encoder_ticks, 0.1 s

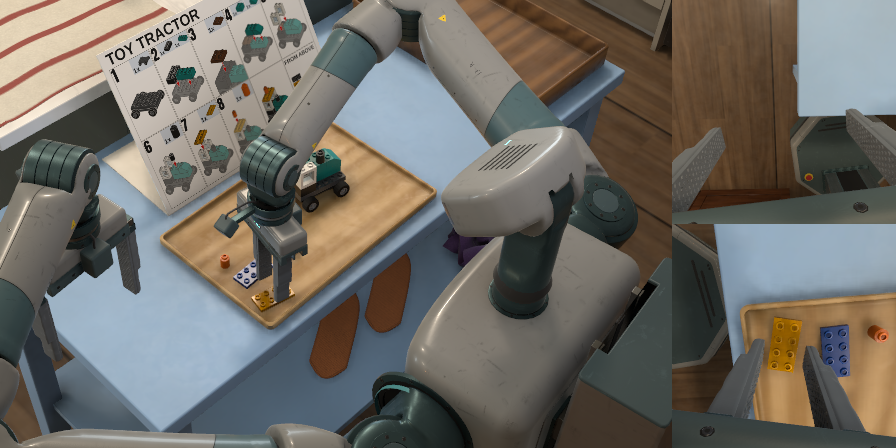R joints 107 23 -111 121 -84 70 22, 479 -62 45, 0 0 -100, 95 -32 0, 41. L joints 111 49 -87 113 -69 102 -113, 517 253 248, 0 0 -100, 0 -100 0, 128. Torso joints 579. Camera -216 749 1358, 39 -55 -74, -79 -61 3
3261,2313,780,3424,1089,2843,2303,41,3314,2602,1061,3332,1259,3208,760,128,579

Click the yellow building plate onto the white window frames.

3237,2309,767,3421,1059,2833,2311,41,3314,2602,1061,3331,1259,3208,759,128,579
